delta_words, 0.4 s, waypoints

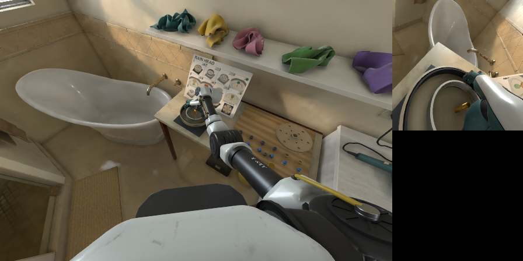R -8 647 577, -4 100 -3, -77 -1 64, 96, tips 15 -34 108, 21 127 109, 4 128 111, -12 127 108, -30 123 86. Base. Head -6 56. Camera 1548, 0 83 56, 100 0 0

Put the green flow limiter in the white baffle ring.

R up 55t500500500i500500500m500500500r500501500l500500500 B500500500
